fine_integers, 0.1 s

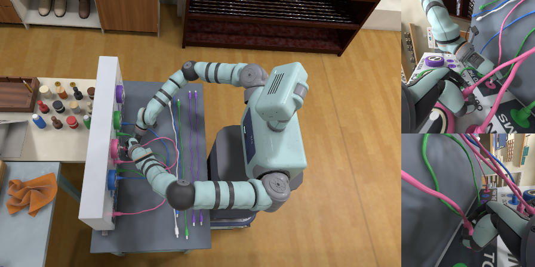R 572 -84 47, 57 0 -82, 0 100 0, 5, tips 13 26 91, 15 49 92, 5 38 52. L 571 -33 164, 57 0 -82, 0 100 0, 5, tips 15 -26 90, 15 -49 91, 5 -38 53. Base. Camera 414 456 1382, -13 -42 -90, -99 4 12
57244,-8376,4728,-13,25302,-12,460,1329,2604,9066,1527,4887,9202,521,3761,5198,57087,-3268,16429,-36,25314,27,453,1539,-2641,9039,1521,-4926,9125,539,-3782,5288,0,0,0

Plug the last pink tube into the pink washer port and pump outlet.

57274,-8370,4731,-1,25306,-16,0,1512,3256,8822,1619,4280,8903,519,3758,5211,57174,-3209,16395,-44,25315,27,0,1582,-3162,8888,1572,-4426,8910,542,-3785,5279,8,-4,-1
